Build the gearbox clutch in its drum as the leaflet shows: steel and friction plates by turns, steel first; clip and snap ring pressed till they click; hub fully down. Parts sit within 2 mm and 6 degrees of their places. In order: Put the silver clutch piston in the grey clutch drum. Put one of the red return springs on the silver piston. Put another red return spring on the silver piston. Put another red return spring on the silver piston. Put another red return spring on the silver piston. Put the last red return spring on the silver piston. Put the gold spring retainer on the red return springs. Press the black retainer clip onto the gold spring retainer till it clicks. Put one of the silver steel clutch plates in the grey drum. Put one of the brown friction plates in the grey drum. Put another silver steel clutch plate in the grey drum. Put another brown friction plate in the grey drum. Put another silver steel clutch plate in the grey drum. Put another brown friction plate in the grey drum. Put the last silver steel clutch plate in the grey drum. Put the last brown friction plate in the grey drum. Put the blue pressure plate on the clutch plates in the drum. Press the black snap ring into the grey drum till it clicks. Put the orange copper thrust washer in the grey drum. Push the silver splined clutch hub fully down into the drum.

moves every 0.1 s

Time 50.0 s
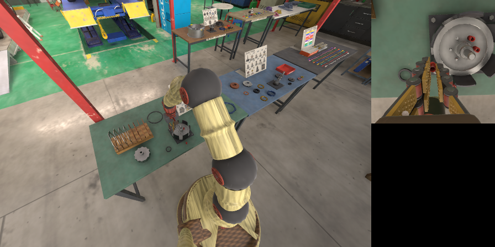C554 R473697387499600499585501553009e508555320

R524511549
R515524530501499500500
R506531510
R502522499502499500500
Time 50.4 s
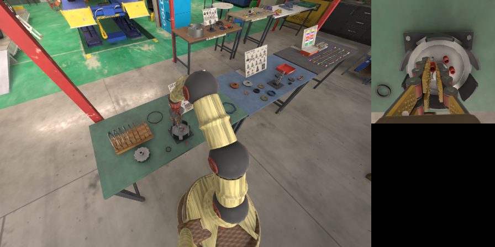C554 R479706400500600499584501555009e509563330

R501507497
hold
hold
hold
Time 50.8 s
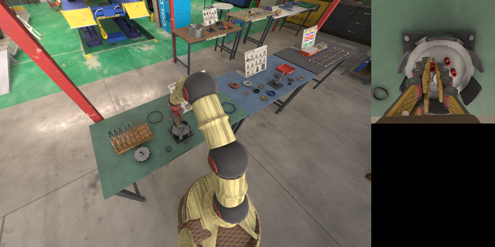C554 R479708400500600500583500555009e509564331

hold
R500499500
R500499500
hold
